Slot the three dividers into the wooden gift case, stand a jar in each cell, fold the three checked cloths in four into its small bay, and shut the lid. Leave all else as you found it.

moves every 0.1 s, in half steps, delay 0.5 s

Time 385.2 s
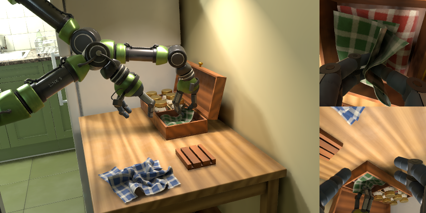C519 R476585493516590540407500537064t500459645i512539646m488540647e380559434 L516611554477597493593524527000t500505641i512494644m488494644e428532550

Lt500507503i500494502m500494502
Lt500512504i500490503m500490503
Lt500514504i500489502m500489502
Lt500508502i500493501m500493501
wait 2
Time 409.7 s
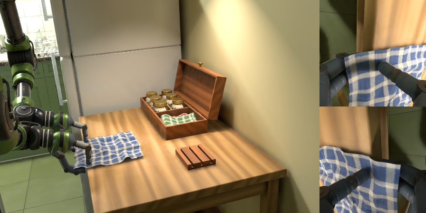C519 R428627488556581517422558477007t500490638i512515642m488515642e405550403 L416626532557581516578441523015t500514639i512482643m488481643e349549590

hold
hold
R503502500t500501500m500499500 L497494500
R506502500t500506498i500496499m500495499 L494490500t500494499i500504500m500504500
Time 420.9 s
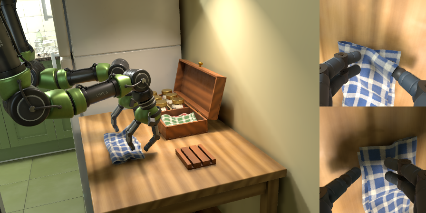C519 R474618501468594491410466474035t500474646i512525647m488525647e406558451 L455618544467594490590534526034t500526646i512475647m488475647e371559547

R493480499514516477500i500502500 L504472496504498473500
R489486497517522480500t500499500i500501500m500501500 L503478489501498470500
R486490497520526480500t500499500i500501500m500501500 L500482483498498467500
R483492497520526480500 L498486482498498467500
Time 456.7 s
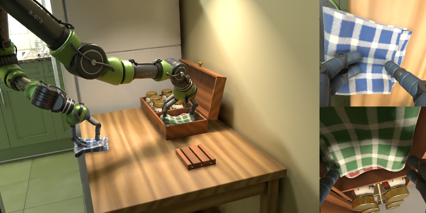C519 R511611559475586545404485477101t500440646i512559647m488559647e442537479 L425621526528596508592471527035t500526646i512475647m488475647e334551575

R489504506t500505500i500497500m500497500 Li500499500
R486502506t500510501i500493501m500493501
R486500506t500512501i500491501m500491501
R487498507t500507500i500494500m500494500
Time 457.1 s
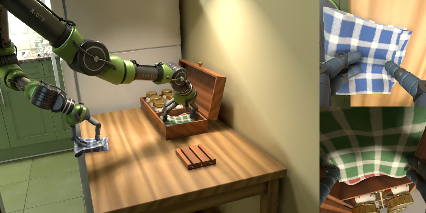C519 R511615560475586545404484477101t500440646i512559647m488559647e444535481 L425621526528596508592471527035t500526646i512475647m488475647e334551575

R487496507
R489496506i500498499m500498499
R490498504i500498499m500498499
R493498501
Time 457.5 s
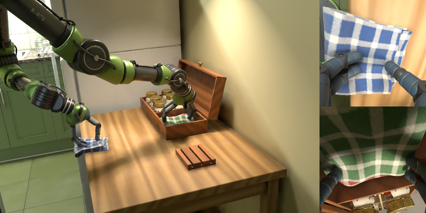C519 R510617561475586545404485477091t500447646i512555648m488555648e444534482 L425621526528596508592471527035t500526646i512475647m488475647e334551575

hold
Rt500501499i500499500m500499500
hold
hold
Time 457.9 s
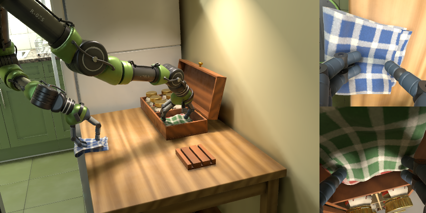C519 R508616562475586545404485477081t500452646i512549647m488549647e442535482 L425621526528596508592471527035t500526646i512475647m488475647e334551575

Rt500501500i500499500m500499500
hold
Ri500499500m500499500 Lm500499500
R499494499t500499500i500501500m500501500 L499498499
R499488499t500493500i500506500m500506500 L499492499500500497500
R499478499t500486500i500513500m500513500 L499486499t500501500i500498500m500498500
R497468497t500485500i500514500m500514500 L499476499501500496500i500499500m500499500
R497458494t500490500 L497472497501500496500t500502500i500499500m500499500
R494452489 L496470499503500494500t500501500
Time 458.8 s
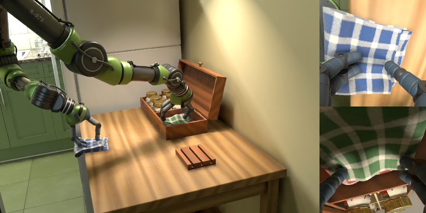C519 R508616562475586545404485477077t500453645i512547647m488547647e442536482 L425621526528596508592471527035t500526646i512475647m488475647e334551575

R491450477 L490472496504500493500t500503500i500497500m500497500
R487446465 L482476496504500487500
R485446455500502500500i500499500m500499500 L473482496505500483500t500504500i500496500m500496500
R482448446500504500500 L466486495507500479500
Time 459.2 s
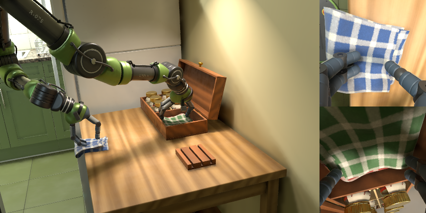C519 R508614563475586545404485477100t500441646i512558647m488558647e441537481 L425619526529595508591470527037t500527646i512473647m488473647e334551576

R477456441500508497500t500502500 L462488493507500476500t500504500i500496500m500496500
R471466432500512497500t500509501i500494501m500494501 L462488493508500474500
R468474427499516496500t500503500i500498500m500498500 L459488493507500476500t500504500i500495500m500495500
R465478424497520497500t500510501i500491501m500491501 L460490495507500476500
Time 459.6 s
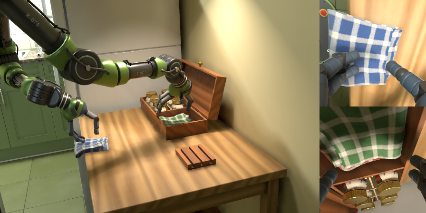C519 R507606560476586545404485477108t500437646i512562647m488562647e437541477 L424615526533594510590466526041t500530646i512472647m488472647e334550579

R465480424496520496500t500497499i500501499m500501499 L463494495507500479500t500503500
R465480424496522496500 L469504495507500482500
R465482424497522494500t500496499i500503499m500503499 L474514495504500487500t500502500i500498500m500498500
R465482424497522494500 L483526495
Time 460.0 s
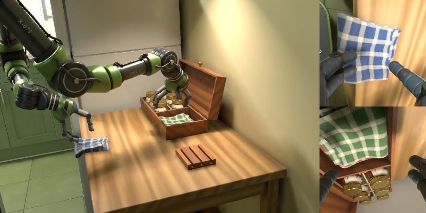C519 R504599551479586546403486481104t500439646i512560647m488560647e429548470 L419613525545589513585454525049t500534646i512468647m488468647e342549587

R464482423497520494500t500501500i500499500m500499500 L487532496t500502500
R465480424496520496500 L490538496
R465480424496520496500t500503500i500498500m500498500 L491534497t500501500
R464482425496522496500t500501500i500499500m500499500 L493530496
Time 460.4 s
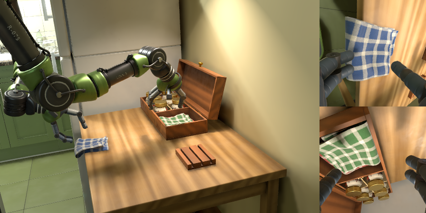C519 R498595539486588546401488492098t500442646i512557647m488557647e419554461 L413611525556582516578442523055t500537646i512464647m488464647e353549592

R464482425497522494500t500503500i500498500m500497500 L496528499t500502500i500498500m500498500
R464482425497522494500t500501500m500499500 L501532499
R465482424497520494500t500503500i500497500m500498500 L510530501
R465482424496520496500t500501500i500499500 L520524505
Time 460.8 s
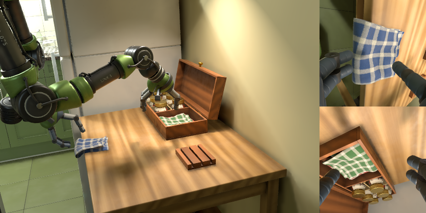C519 R493592526495589546400491505100t500441645i512558646m488558646e409558453 L411616524558580516576440523058t500538646i512463647m488463647e358550590

R465482424496522496500i500498500 L530516510t500499500
R464480425496522496500i500499500m500499500 L536508512
R467482431499520496500 L537504511501500499500t500497500i500502500m500502500
R472484442499516496500 L533498510t500488498i500509499m500509499
